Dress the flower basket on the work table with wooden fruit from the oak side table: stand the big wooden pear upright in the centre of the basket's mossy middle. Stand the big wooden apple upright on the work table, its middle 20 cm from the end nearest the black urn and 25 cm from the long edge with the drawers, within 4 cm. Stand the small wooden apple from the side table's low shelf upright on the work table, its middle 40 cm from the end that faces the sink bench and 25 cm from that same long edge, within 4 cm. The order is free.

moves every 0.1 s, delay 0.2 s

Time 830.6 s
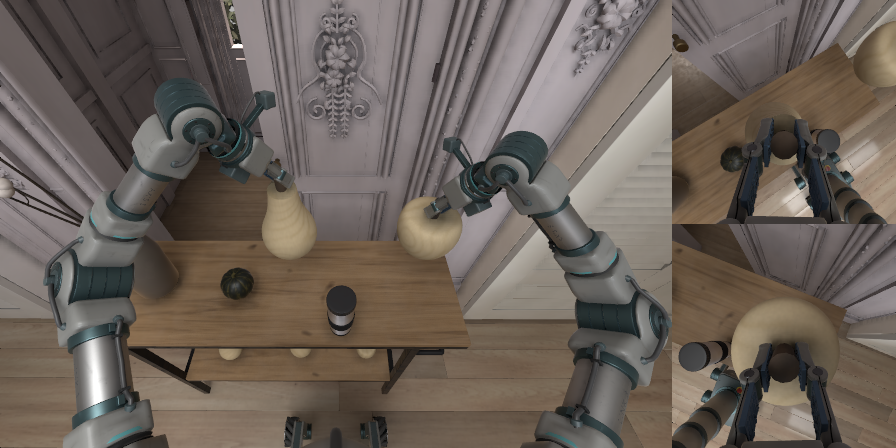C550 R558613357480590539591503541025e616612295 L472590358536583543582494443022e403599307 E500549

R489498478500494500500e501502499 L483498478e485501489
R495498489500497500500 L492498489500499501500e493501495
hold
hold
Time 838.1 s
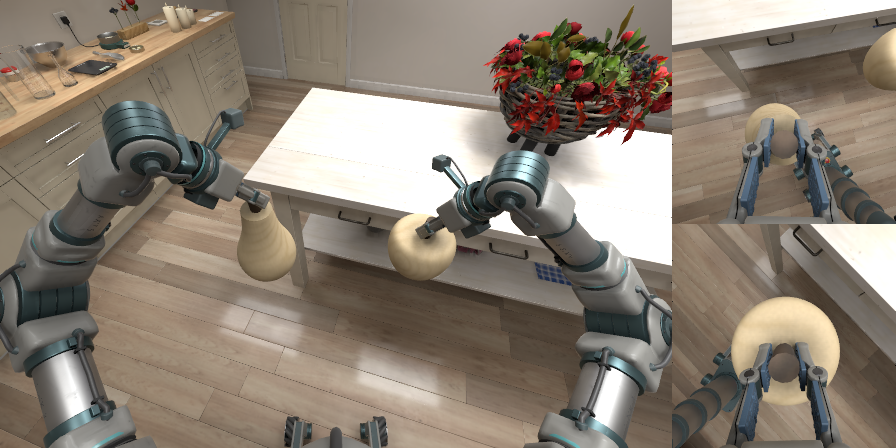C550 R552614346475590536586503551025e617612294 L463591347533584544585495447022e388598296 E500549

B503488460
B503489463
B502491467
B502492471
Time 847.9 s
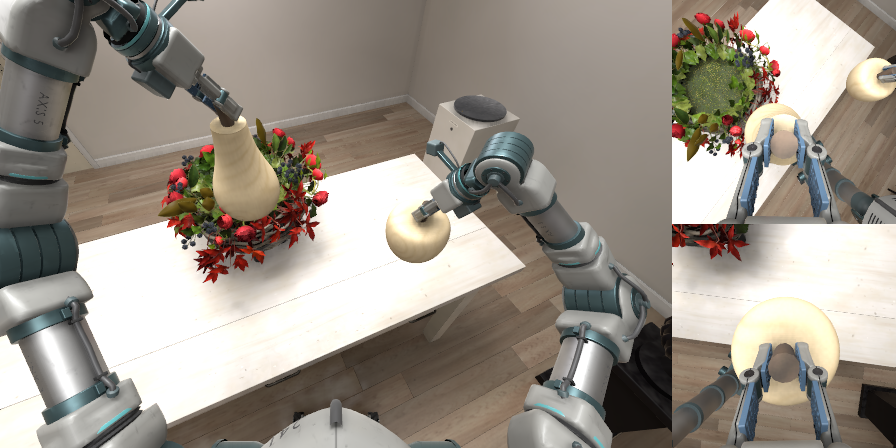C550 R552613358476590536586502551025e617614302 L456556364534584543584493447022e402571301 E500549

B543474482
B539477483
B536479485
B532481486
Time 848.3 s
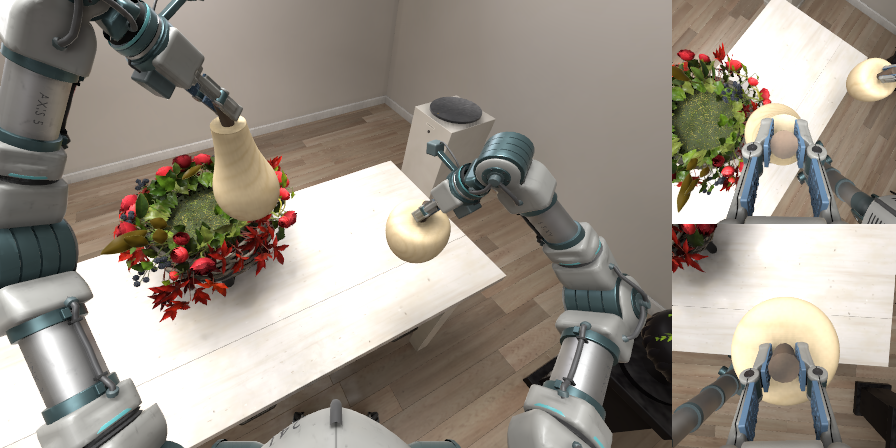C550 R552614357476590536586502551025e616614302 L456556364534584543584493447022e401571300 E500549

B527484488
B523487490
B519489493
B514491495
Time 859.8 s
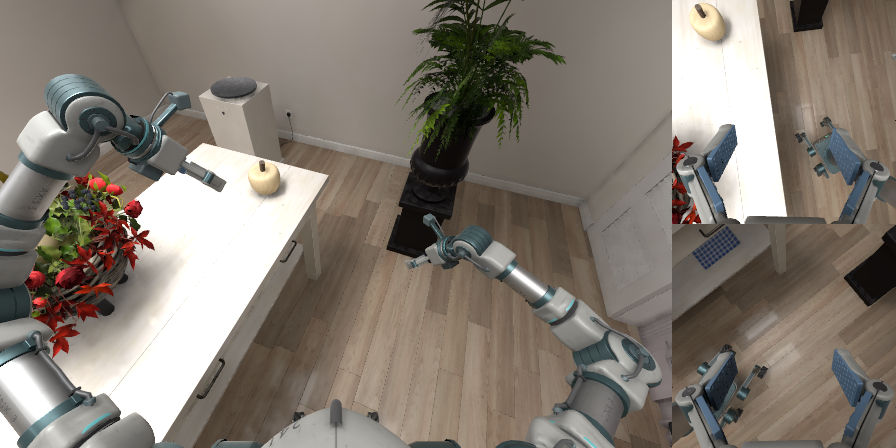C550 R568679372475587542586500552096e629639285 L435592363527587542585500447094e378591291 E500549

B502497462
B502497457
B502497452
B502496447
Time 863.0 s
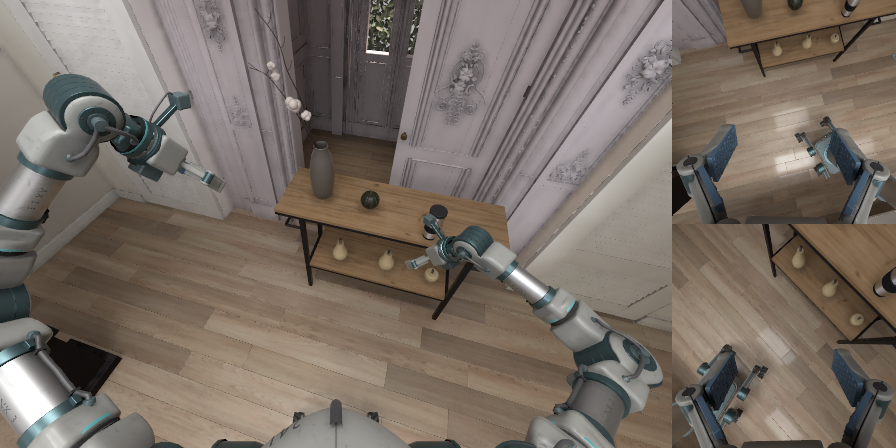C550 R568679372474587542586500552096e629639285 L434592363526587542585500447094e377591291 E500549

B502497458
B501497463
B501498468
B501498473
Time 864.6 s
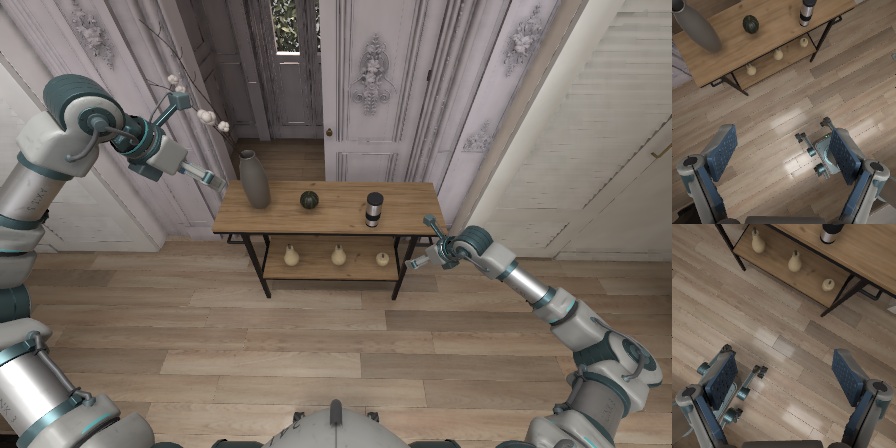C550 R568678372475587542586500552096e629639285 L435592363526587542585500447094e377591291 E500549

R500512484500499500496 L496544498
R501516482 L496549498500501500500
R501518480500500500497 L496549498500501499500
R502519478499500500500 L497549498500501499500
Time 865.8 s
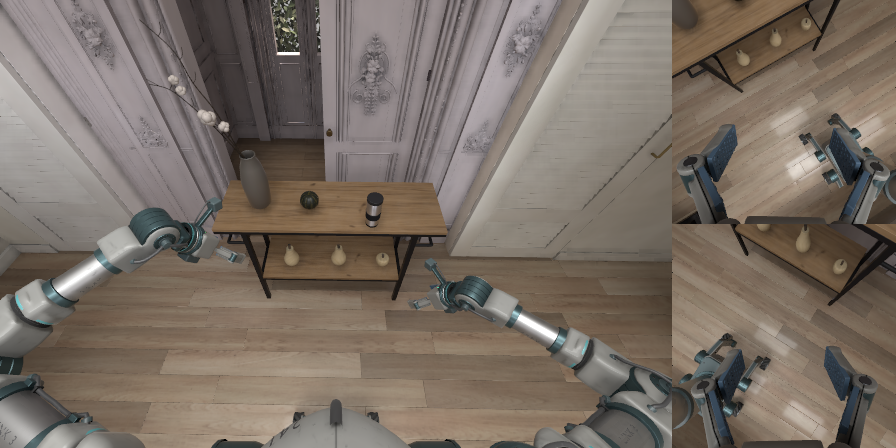C550 R570701350474588541585500553083e636641269 L431653360528587541583500444094e364615277 E500549

R502519478500499500500 L499546479499500500491
R502520478 L499545477
R502520478500500499495 L499544477499500501497
R502519478499500500500 L499544475
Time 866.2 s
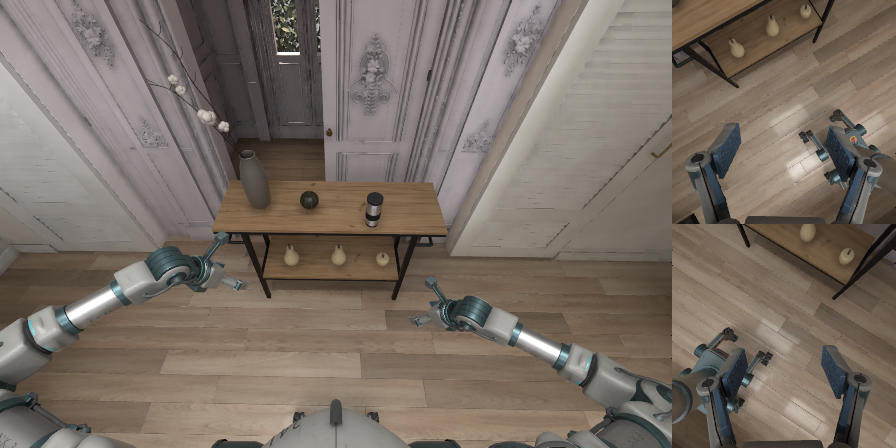C550 R571711341474588540584500554078e638642264 L430674352528587541582500443085e361620270 E500549

R502519479499499500500 L500544474499500500496
R502519479 L500543472
R502520478500500500495 L500542472499500501496
R502519478500500500500 L500542472
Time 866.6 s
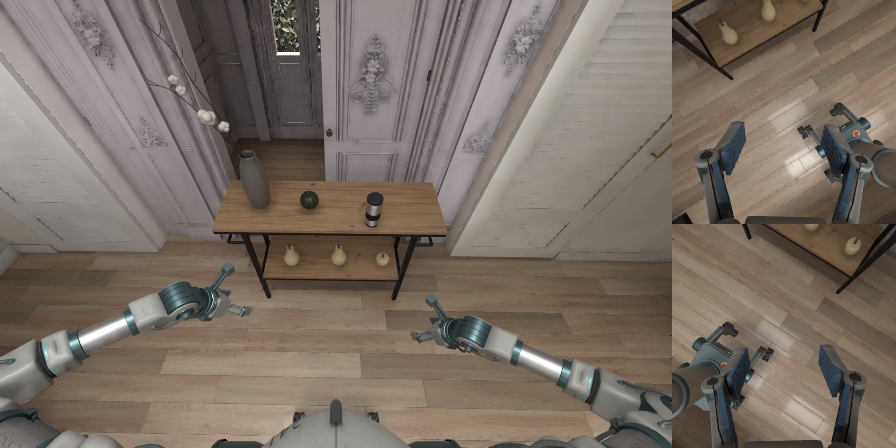C550 R571720332475588539584500555073e639642260 L430695342527588539582500443077e360625266 E500549

R501519479 L500542472500500500496
R501518480 L500542471499500500500
R501516482499499500496 L500541472499500501497e502512502
R502513485 L499540474e504513505
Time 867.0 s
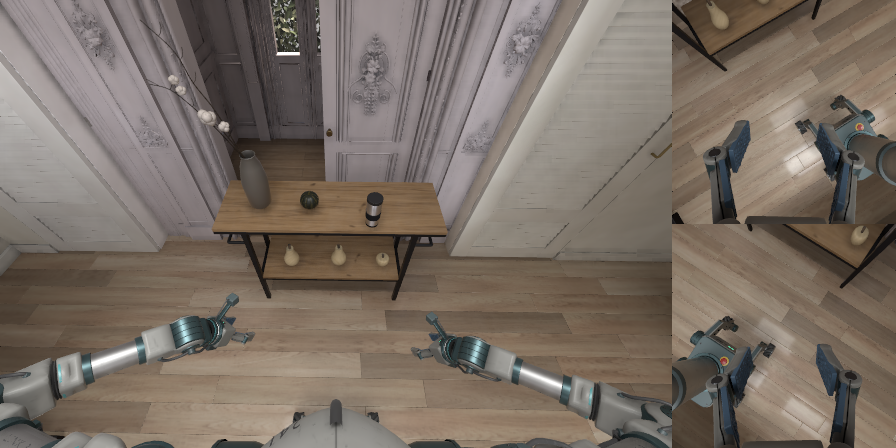C550 R572729323475589539584500555068e639644256 L429714330527588539582500443069e360630264 E500549

R501511487 L500536476
R501508490 L500527481
R500505493 L500517487499500500500
R500502496 L500508493
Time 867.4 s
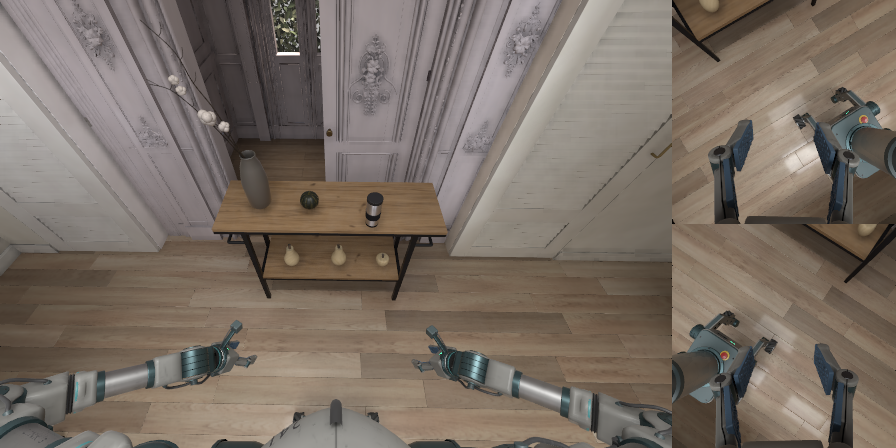C550 R573736316474589538583500556064e639645254 L429733319526589538582500443066e361636264 E500549

hold
hold
hold
hold
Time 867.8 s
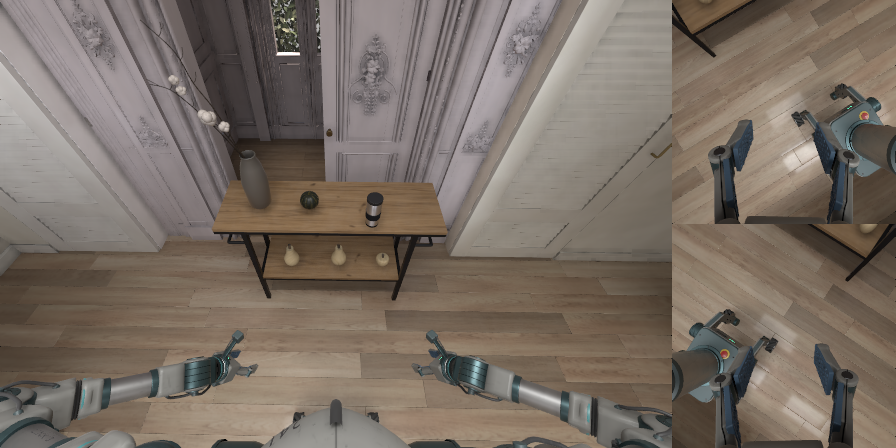C550 R573738315474589538583500556064e639646253 L429738316526589537582500443066e362638265 E500549

hold
L500498500
L500499501
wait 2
L500498499
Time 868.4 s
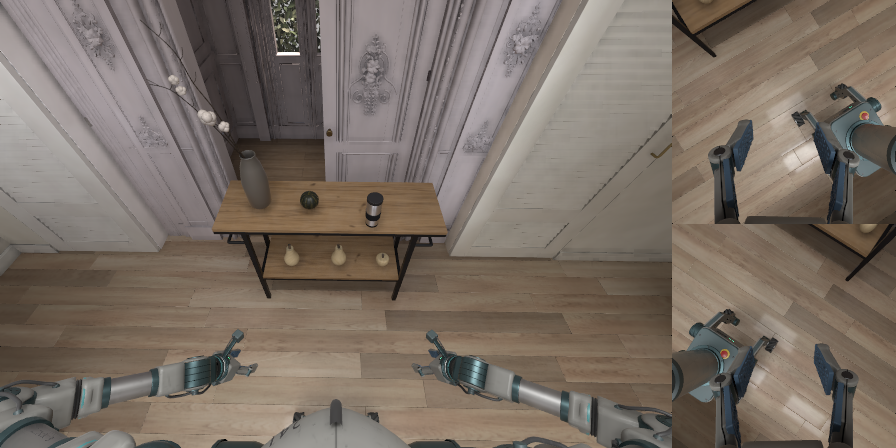C550 R573738315474589538583500556064e639646253 L429738316526589537582500443066e362638265 E500549

hold
R500499499 L500499499
R500501499e500503502 L500502499e500505498
R500505499e500508500 L500505499e500510496
R500508499e499512498 L500508499e500514495
R500511499e499516497 L500511499e500516496
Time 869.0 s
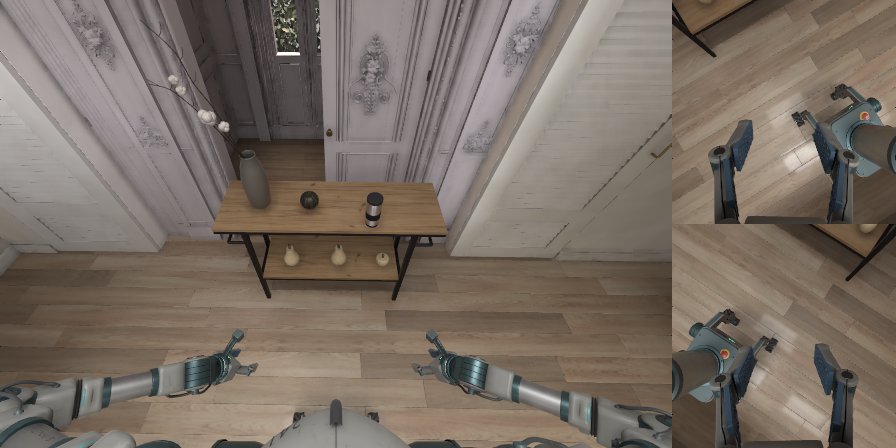C550 R573738315474589538583500556064e639646253 L429738316526589537582500443066e362638264 E500549

R500515499e499519497 L500515499e500519497
R500518499e499521498 L500517499e500522496
R500520499e499523498 L500520499e500524497
R500522499e499526497 L500523499e501526497
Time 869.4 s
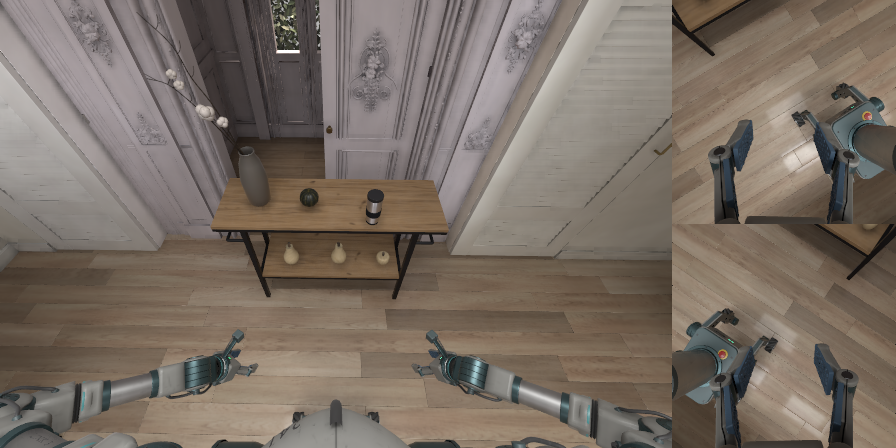C550 R573738315474589538583500556064e639647252 L429738316526589537582500443066e362640263 E500549

R501523499e498526497 L500524499e501527498
R501522499e499524498 L500522499e501525498
R500520499e499523499 L500519499e500523498
R500519499e499523499 L500519499e500523498
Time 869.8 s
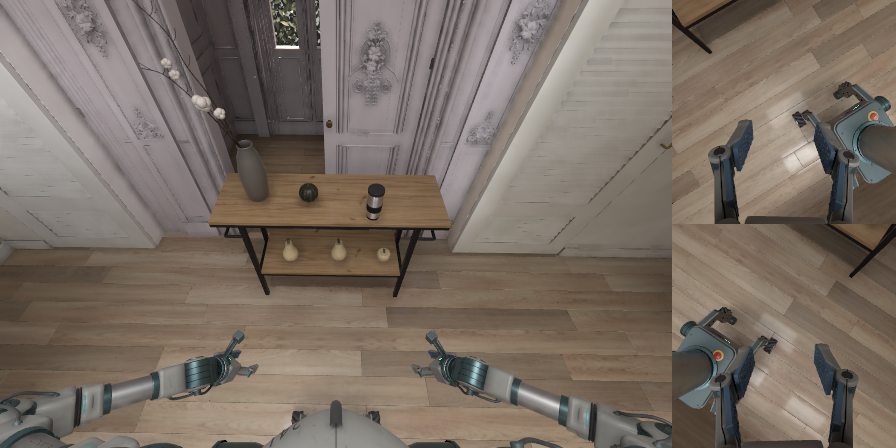C550 R573739314474589538583500556064e638649250 L429740316526589537582500443066e362642261 E500549

R500519499e499523499 L500519499e500523498
R500520499e499523499 L500519499e500523499
R500520499e499523499 L500520499e500523499
R500520499e499523499 L500520500e500523499
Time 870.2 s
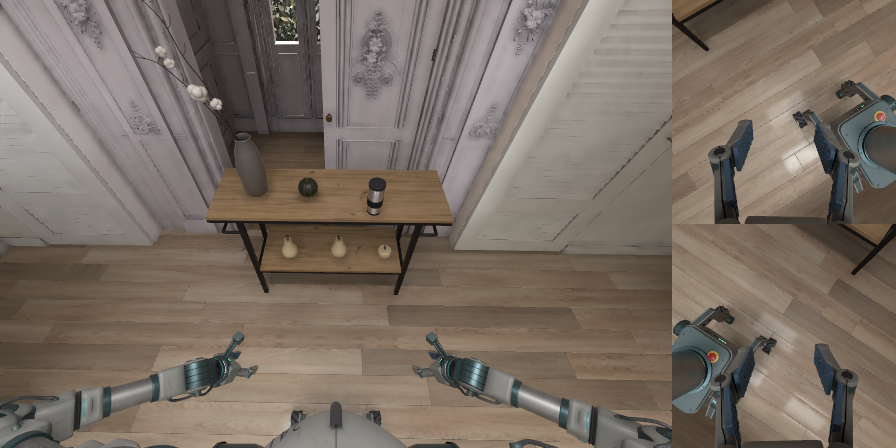C550 R573739314474589538583500556064e638649249 L429739315526589537582500443066e362643259 E500549

R500519499e500522499 L500519499e500522499
R500520499e500523500 L500520499e500523499
R500521499e499523500 L500520499e500524499
R500520499e499523499 L500520499e500523499
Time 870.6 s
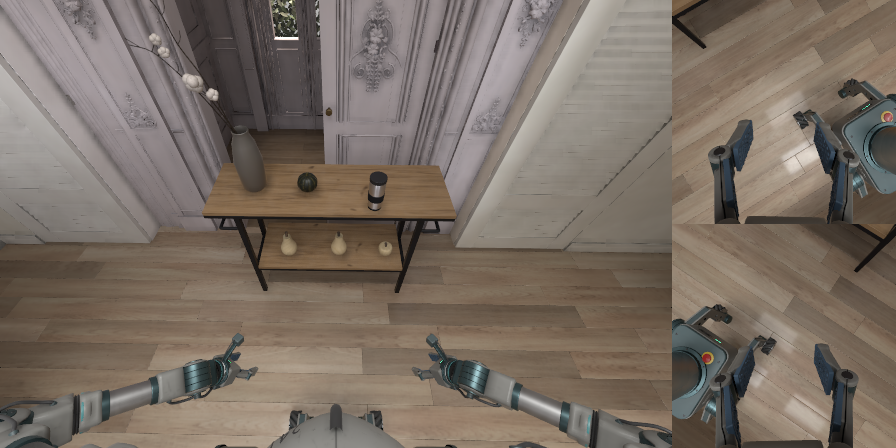C550 R573740312474589538583500556064e638650247 L429740314526589537582499443066e362644257 E500549

R500518499e500521499 L500518499e500522499
R500520499e500522500 L500520499e500523499
R500520499e500522500 L500520499e500523500
R500520499e499523499 L500521499e500523500
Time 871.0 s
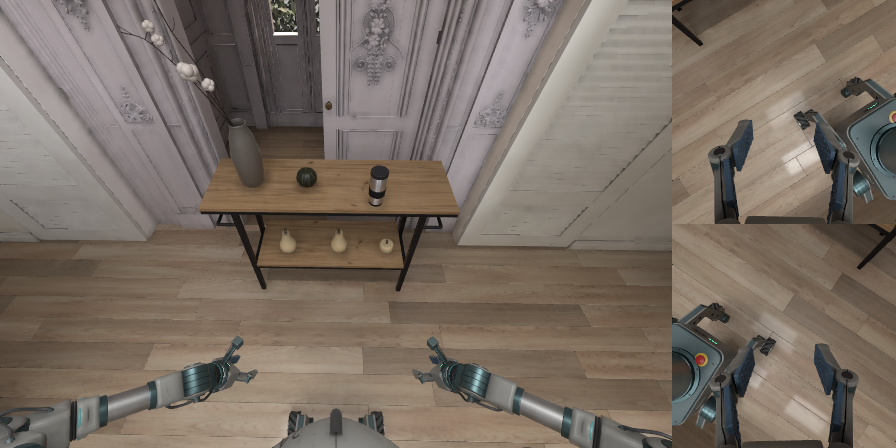C550 R573740310474589538583500556064e638650245 L429740312526589537582500443066e362644254 E500549

R500519499e500522499 L500520499e500522500
R500521499e499523500 L500521499e500523500
R500520499e500522500 L500519499e500522500
R500518499e500521501 L501518499e500521500
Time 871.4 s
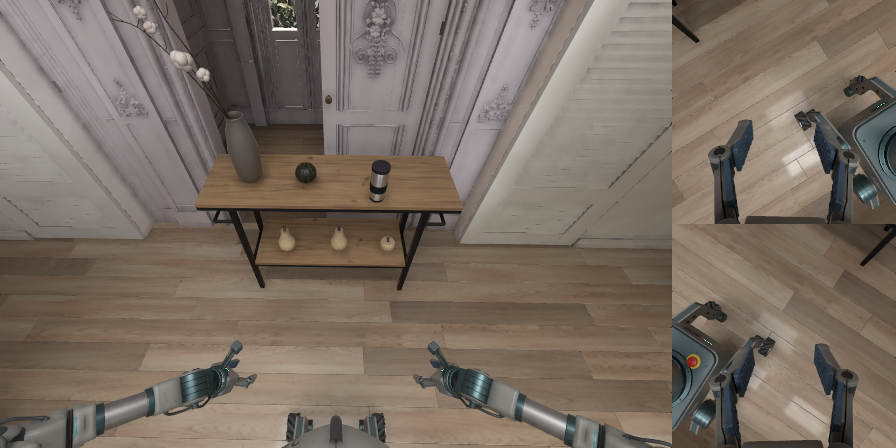C550 R573740307474589537583500556064e638651241 L429740308526589537582500443066e362645251 E500549

R501519499e500521500 L500520499e500522500
R501520499e500522500 L500519499e500522500
R500520499499501500500e500522501 L500519499e500522500
R500520499e500522501 L500520499e500522501
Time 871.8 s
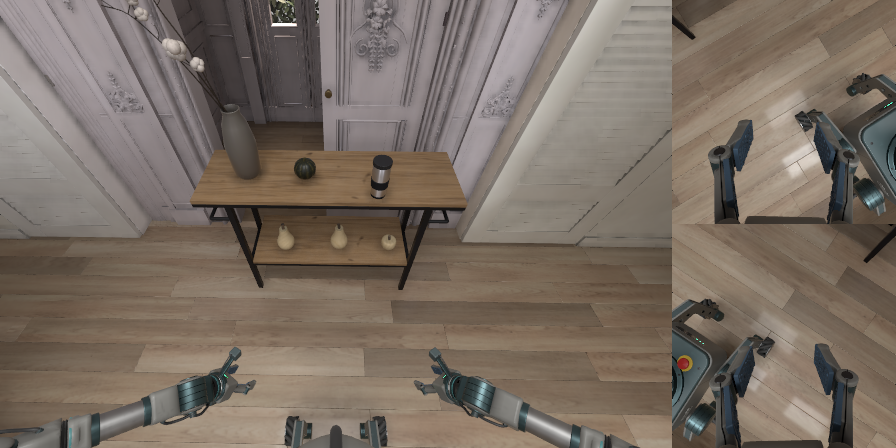C550 R573740303474589537583500556064e638651237 L429740304526589537582500443066e361645247 E500549

R500520500500500500500e500522500 L500521499e500523501
R500520499e500522500 L500520499500500500500e500522501
R500519499e500521501 L500519499e500521501
R500518499e500520501 L500518499e500521501
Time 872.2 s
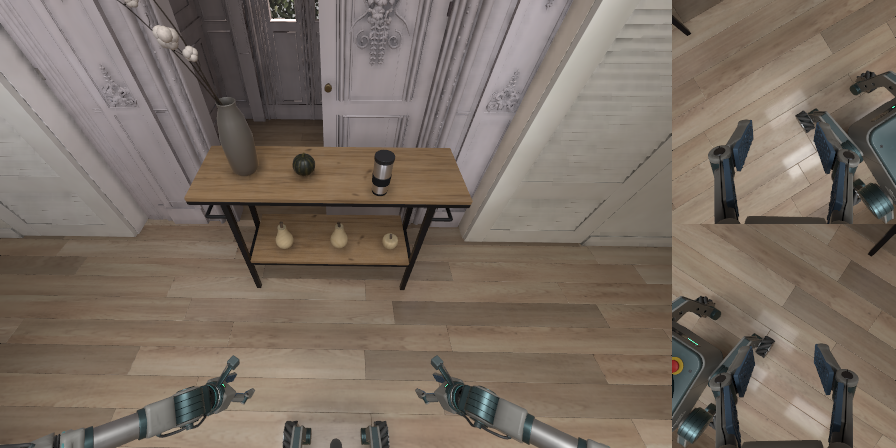C550 R573740297475589537583501556064e638651232 L429740298526589537582500443066e361645241 E500549

R500519499e500521501 L500519499e500522501
R500520499e500522500 L500520500500500500500e500523501
R500520499e500522501 L500520499e500522501
R500519500e500521501 L500519499e500521501
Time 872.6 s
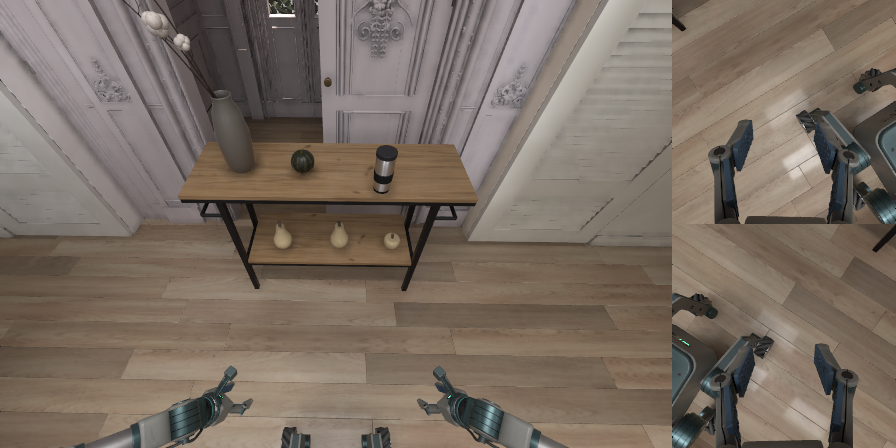C550 R573739290475589537583501556064e638650225 L429739292526589537582499443066e361645235 E500549

R500519500e500521500 L500519500e500521501
R500518500e500520500 L501518500e500521501
R500516499e500519500 L501516500e500520501
R500514500e501518500 L500514500e499518501
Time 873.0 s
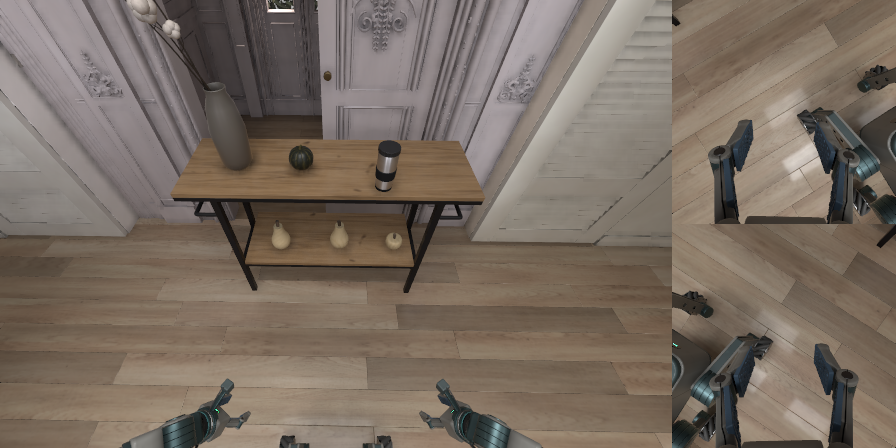C550 R573739282475589537583501556064e638649217 L429739284526589536582499443066e361644227 E500549

R501512500501500500500e502516501 L500512500e498515502
R500509500e501513500 L500509500501500500500e499512501
R500505500e499510498 L500505500e500509499
L500502500e501506498
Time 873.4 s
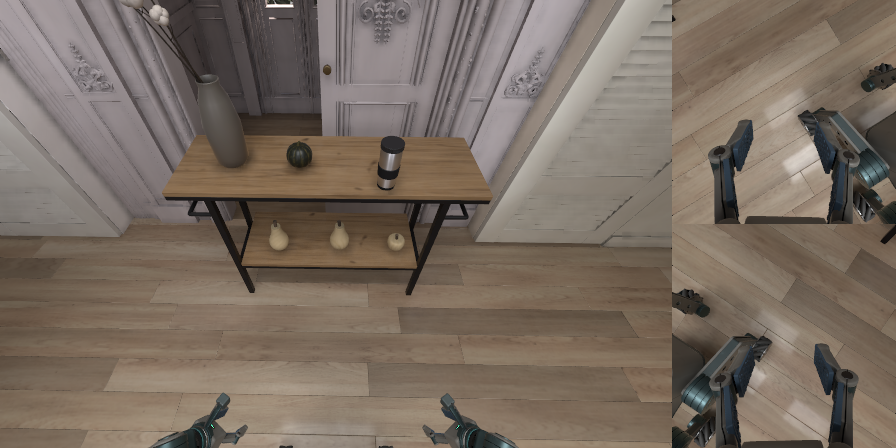C550 R572736274474589537583501556064e639647209 L429736275526589536582499443066e360642219 E500549

R500500499 L500500499
hold
L500500499
hold
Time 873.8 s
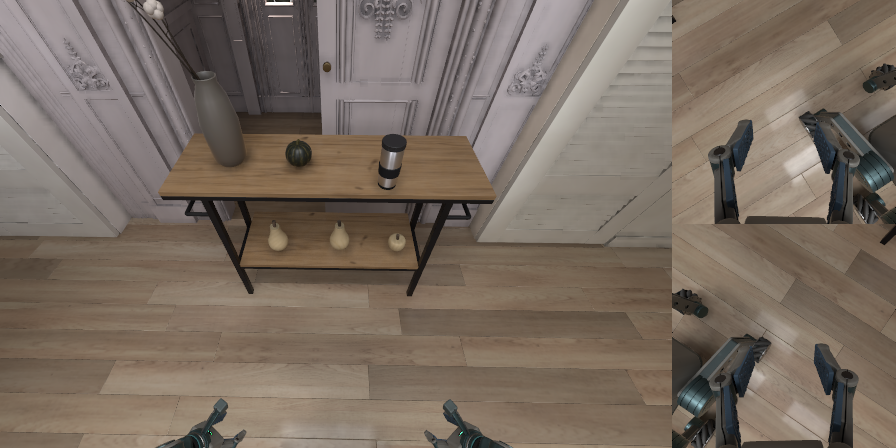C550 R572735272474589537583500556064e639647206 L429735273526589537582500443066e360641216 E500549

hold
R500501499 L500501499
R500507498e497513494 L500506498e501510497
R501514498e496521490 L500514497e501518495
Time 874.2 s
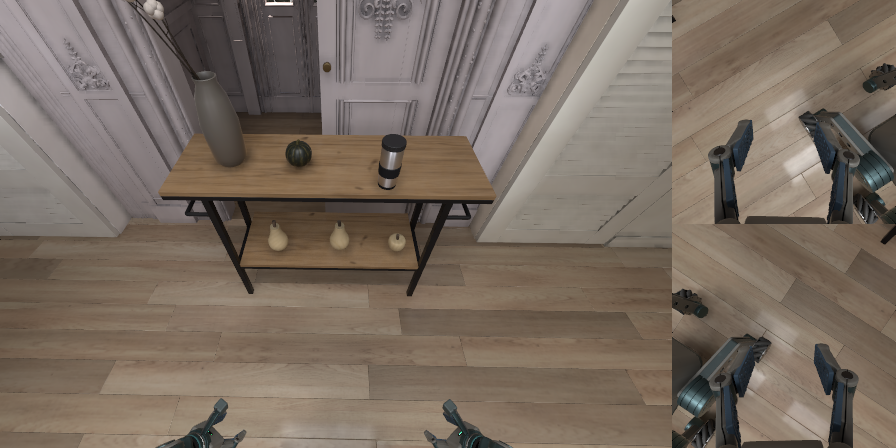C550 R572735272474589537583500556064e638647206 L429735273526589537582500443066e360641216 E500549

R501520498e496526491 L500520497499500500500e501524496
R500523499500500499500e494530491 L500523499e502527497
R500526498e493532490 L501526498e503529496
R500522498500501500500e494528491 L500523499500500500500e502526497
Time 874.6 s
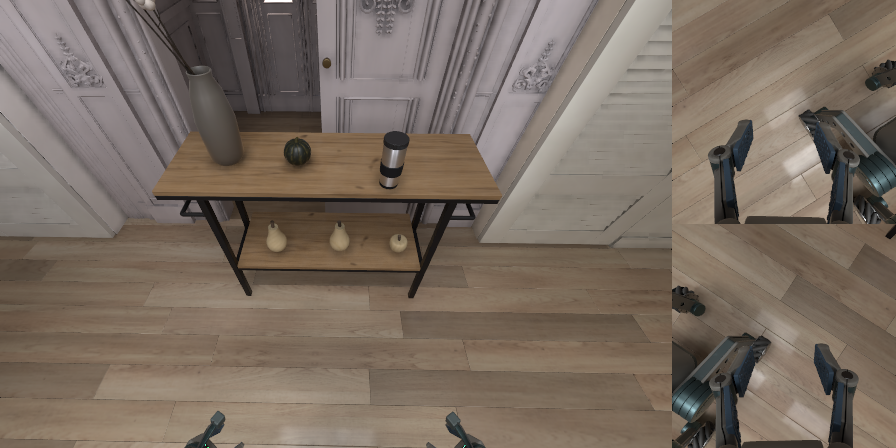C550 R572735264474589537583501556064e637647195 L429735265526590536582499443066e360640207 E500549

R501521499e495526492 L500521499e501524498
R501520499500500500500e495525494 L500520499e501523499
R500521499e494526493 L501521499e502524497
R500518499e494524493 L501518500e502523496
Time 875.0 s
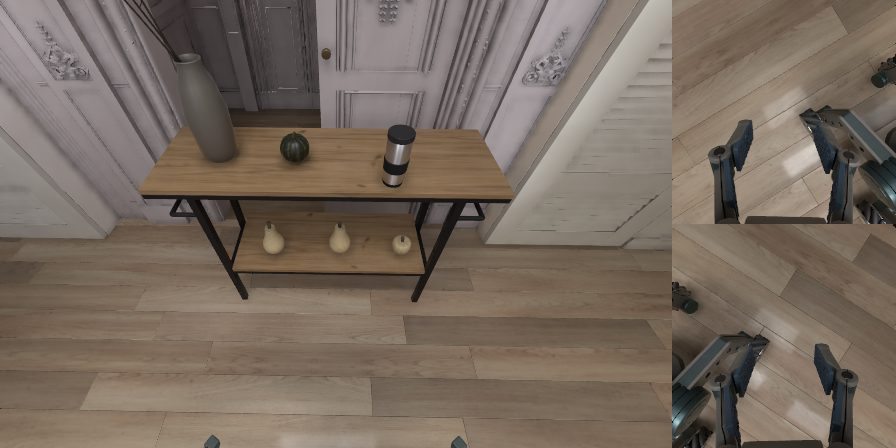C550 R572734252475590536583501556064e634647180 L429734253526590535582499443066e361640194 E500549

R500518500e493525492 L500518500e502523495
R500519500e492526491 L500518500e503524494
R500519500e490527490 L500518500e504525492
R500517501e489527488 L500518500501500500500e505526489
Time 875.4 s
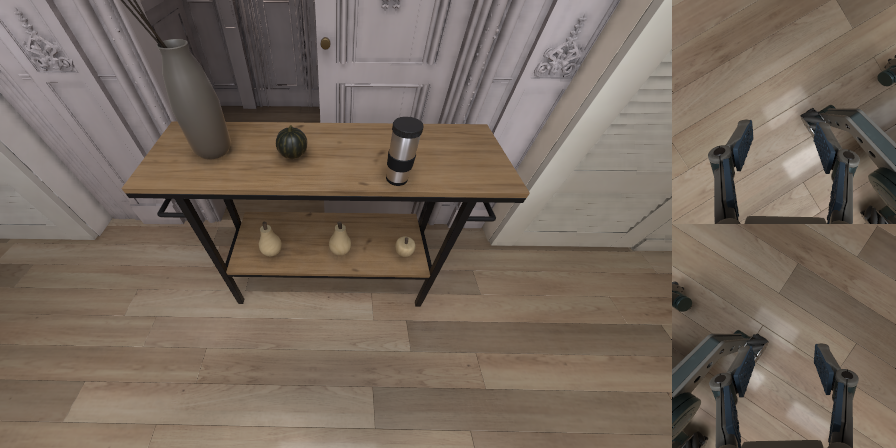C550 R572731240475590536583501556064e632645165 L429731242526590535582499443066e361637182 E500549

R501515502501500500500e488527487 L501516501e507526487
R501511503502500500500e488524487 L500511502501500500500e507524485
R500504502e487519487 L500504503502500500500e509519482
R500500501e490511491 L500499502e508512486
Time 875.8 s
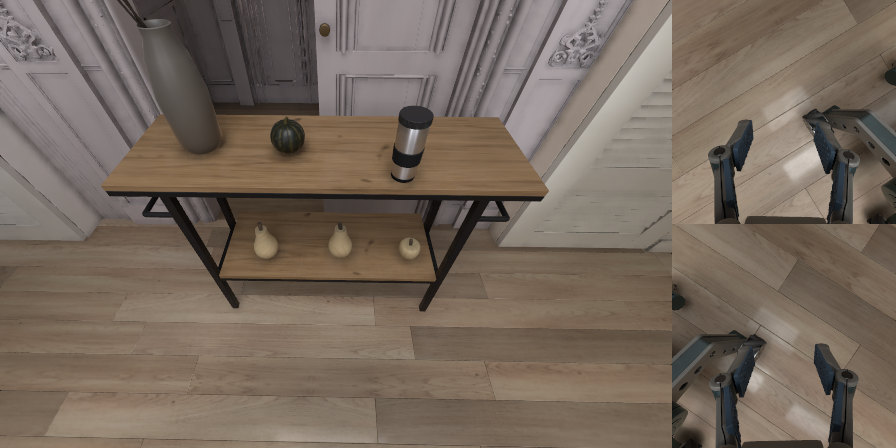C550 R572725229474590536583501556064e627643148 L429725230526590536582499443066e363635165 E500549

R500498500e495505497
Re499502500
hold
hold
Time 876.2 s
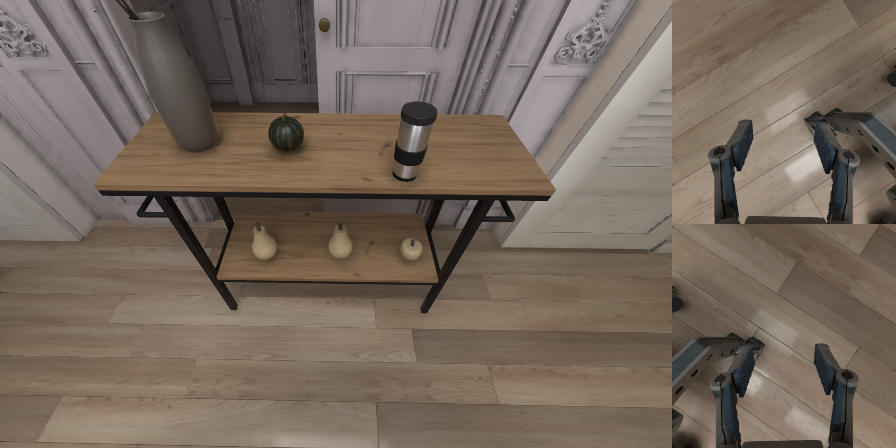C550 R572722227474589537583501556064e623645141 L428723229526589537582500443066e366636157 E500549

B502501499
B507504498
B515509496
R499499500500500499500 B522513493
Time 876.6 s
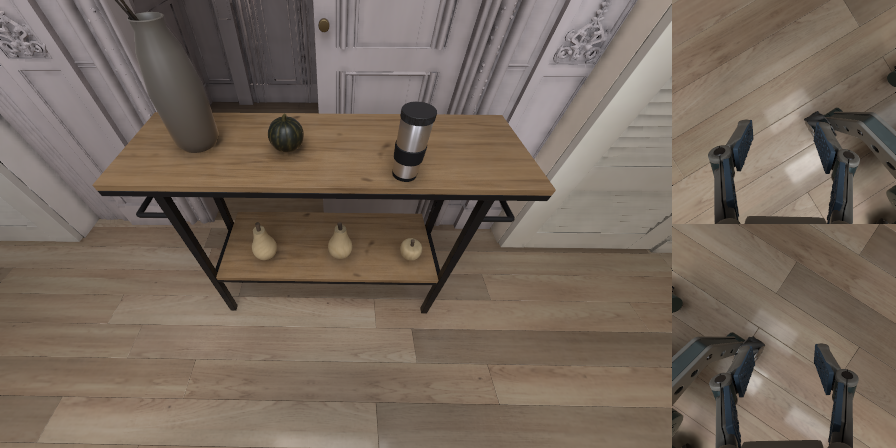C550 R572723227474589537583501556064e623645141 L428723229526589537582500443066e366637157 E500549

R499499500 B529517491
B536520490
B542523488
B547526486
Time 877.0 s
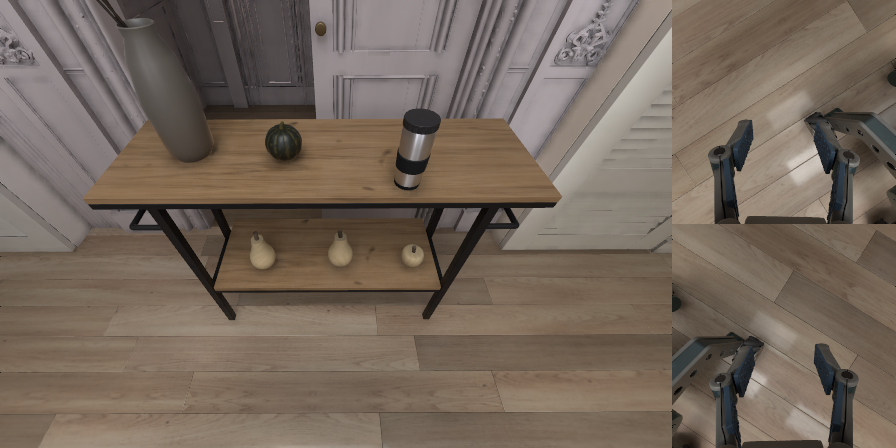C550 R571723227475589538583500556064e623646140 L428723229526589537582500443066e366637155 E500549

B551528485
B555530484
B558531483
B560533482
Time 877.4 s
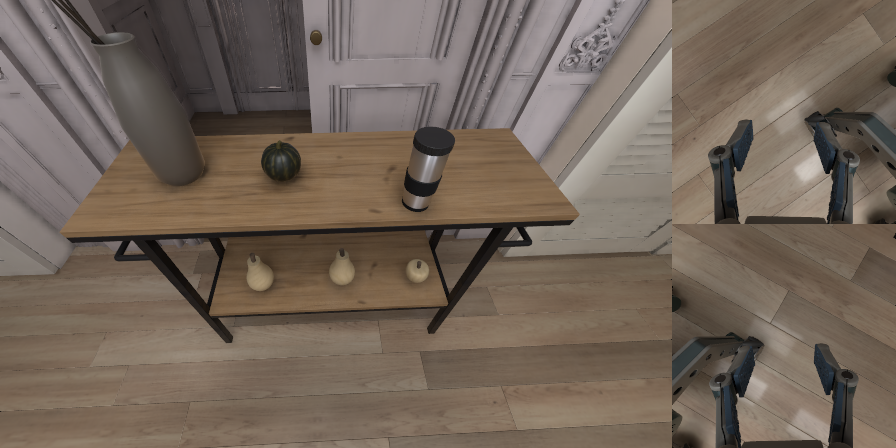C550 R572723227475589538583500556064e624646139 L428723229526589537582500443066e367637153 E500549

B561534482
B560533482
B559533483
B558532483
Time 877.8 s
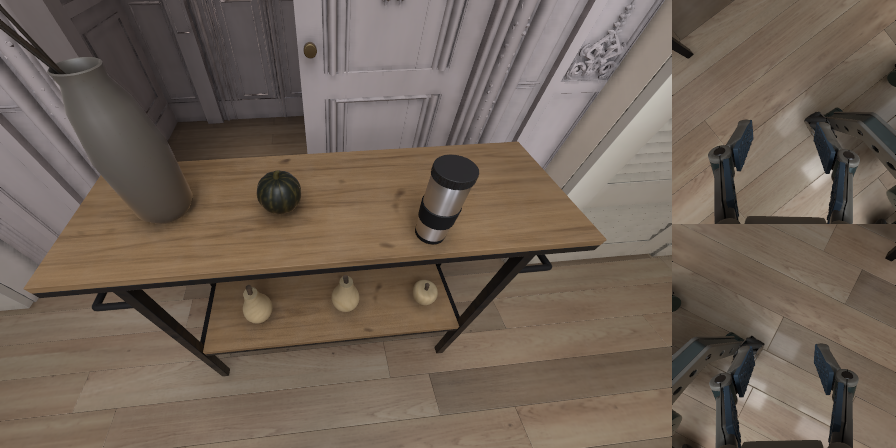C550 R572723227475589537583500556064e625645139 L429723228526589537582500443066e368637152 E500549

B556531484
B553529485
B548526486
B543523487
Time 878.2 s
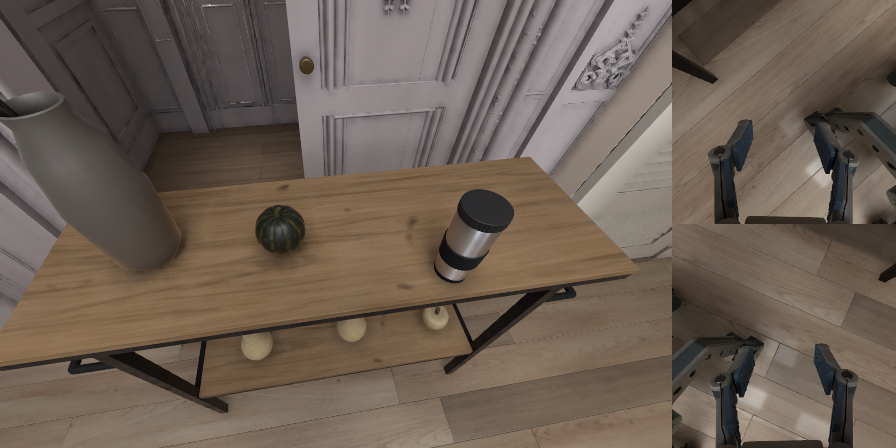C550 R572723227475589537583500556064e625645139 L429723228526589537582500443066e368636153 E500549

B537521489
B531518491
B524514493
B517509495
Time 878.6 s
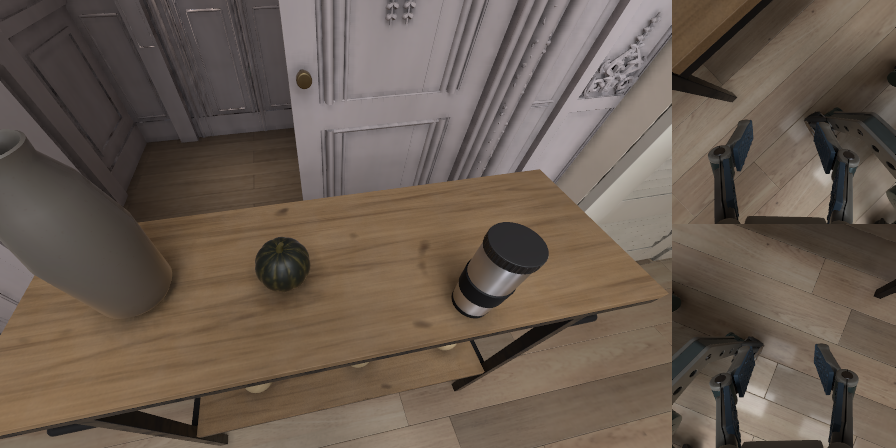C550 R572723227475589537583500556064e624645140 L429723228526589537582500443066e367636154 E500549

B509505497
hold
hold
hold
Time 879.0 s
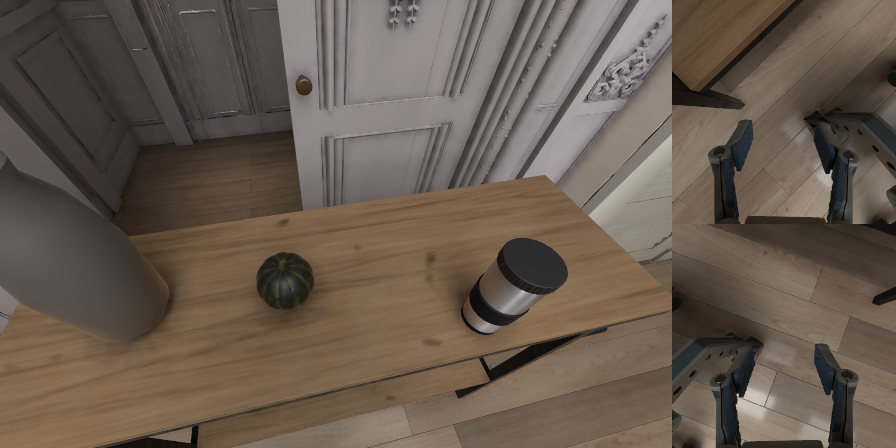C550 R573723227475589537583500556064e624645141 L429723228526589537582500443066e367636156 E500549

hold
hold
R502494511501501500500
R504489524502503501500
